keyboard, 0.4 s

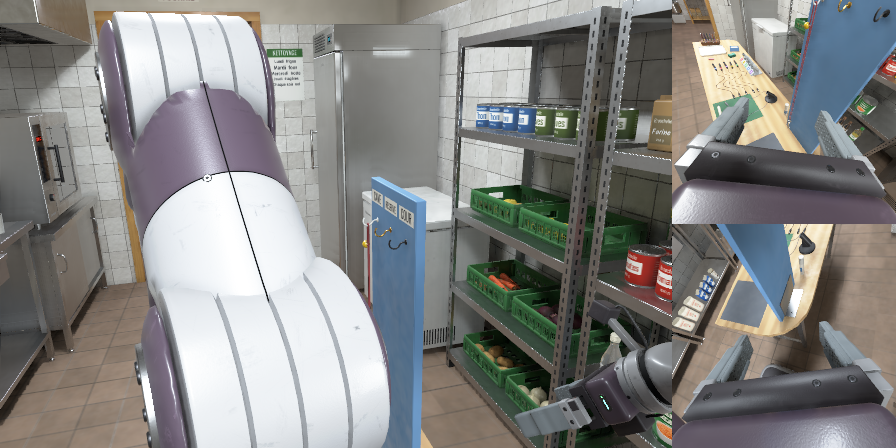R 273 423 536, -51 67 54, 78 9 62, 94. L -72 322 589, 31 33 89, 93 7 -36, 94. Base. Camera 724, -1 28 96, 100 3 0

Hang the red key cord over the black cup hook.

R> r1 s4 L> d1 r1 s4 B 27 6 -0.1
